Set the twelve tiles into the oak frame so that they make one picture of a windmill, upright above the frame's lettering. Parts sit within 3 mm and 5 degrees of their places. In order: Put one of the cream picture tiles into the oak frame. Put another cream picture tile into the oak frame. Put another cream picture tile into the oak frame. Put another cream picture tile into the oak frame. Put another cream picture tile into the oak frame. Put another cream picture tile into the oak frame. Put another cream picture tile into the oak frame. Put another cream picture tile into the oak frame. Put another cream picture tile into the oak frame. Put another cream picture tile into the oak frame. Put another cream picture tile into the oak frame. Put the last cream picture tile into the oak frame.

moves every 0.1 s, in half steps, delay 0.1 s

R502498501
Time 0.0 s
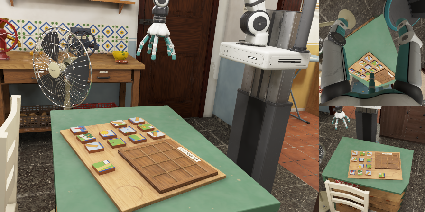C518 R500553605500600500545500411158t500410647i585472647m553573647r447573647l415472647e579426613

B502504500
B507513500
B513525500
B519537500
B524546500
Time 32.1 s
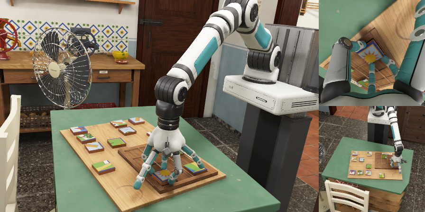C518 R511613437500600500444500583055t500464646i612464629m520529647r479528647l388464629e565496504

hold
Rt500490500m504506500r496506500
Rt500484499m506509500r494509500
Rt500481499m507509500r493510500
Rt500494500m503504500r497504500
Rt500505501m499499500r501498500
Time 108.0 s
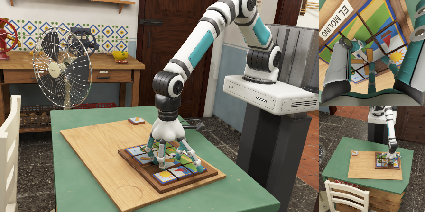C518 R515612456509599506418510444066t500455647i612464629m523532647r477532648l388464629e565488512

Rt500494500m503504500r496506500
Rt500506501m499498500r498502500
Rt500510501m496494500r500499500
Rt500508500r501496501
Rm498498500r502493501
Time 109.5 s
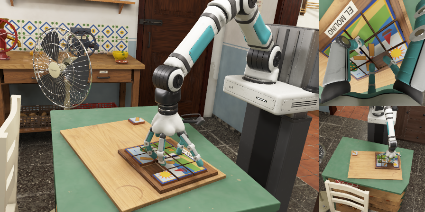C518 R513607460508600505418509444067t500457647i612464629m523533647r476533647l388464629e566485515

R471488587499500502500
R463492605496500503500
R461496613
R461498618498500504500
R461498618
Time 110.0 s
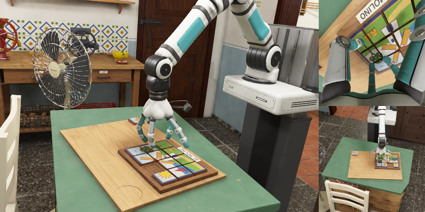C518 R504606487506600503417507444067t500457647i612464629m523533647r476533647l388464629e563477529

R461498618500498504500
R459498617500498504500
R459498617498500504500
R459498617498500504500
R461500618
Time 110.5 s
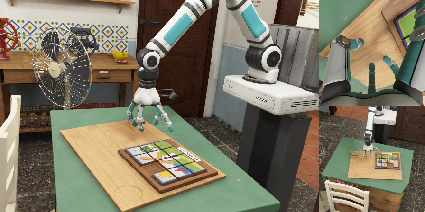C518 R492606519503600501418503443067t500457647i612464629m523533647r476533647l388464629e559473544

R462504616498500504500
R463510610
R467516598501500503500
R476518569501500503500
R488518539
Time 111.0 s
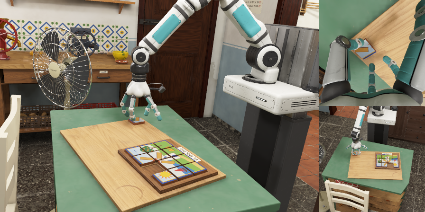C518 R482610547501600500418500443067t500457647i612464629m523533647r476533647l388464629e554475556

R498512517
R499504506
R501500503
hold
hold
hold
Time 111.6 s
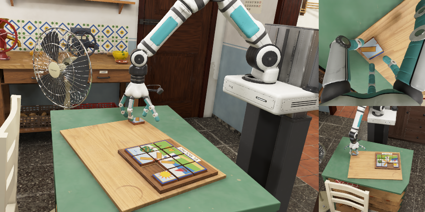C518 R482612548500600500418500443067t500457647i612464629m523533647r476533647l388464629e552476557

hold
hold
R503498499
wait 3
R502504501
R502510501
R500516500
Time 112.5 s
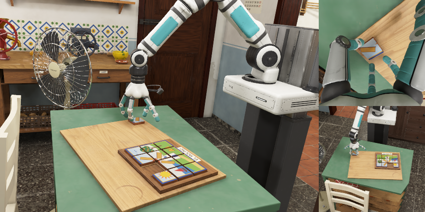C518 R482612548500600500418500443067t500457647i612464629m523533647r476533647l388464629e552477557

R500518500
R502514501
R502508501
hold
hold
